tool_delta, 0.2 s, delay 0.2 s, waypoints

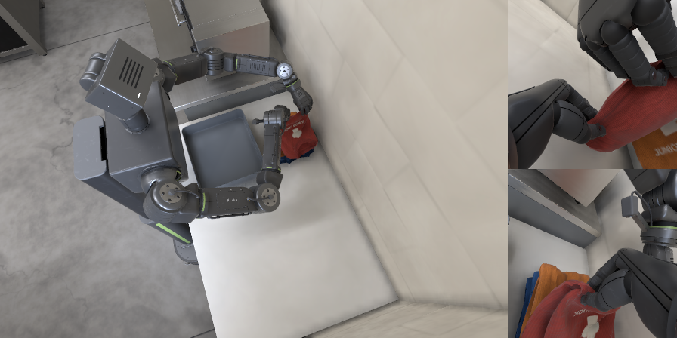R 55 1024 667, 9 99 6, 23 -8 97, 2, tips 10 28 105, 15 43 105, 3 43 105, -11 39 102, -23 40 91. L 160 1026 702, 25 97 -8, -49 19 85, 3, tips 13 -26 105, 17 -42 105, 3 -41 107, -11 -39 103, -23 -40 92. Base. Camera 1208, -5 92 40, 100 5 0

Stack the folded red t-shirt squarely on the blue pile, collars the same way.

R517520526500501502498t505528488i501486494m501493496r502496499l500500500 L495529521500500501497t502472489i499515493m502510495r500501500l500499500 B500500499
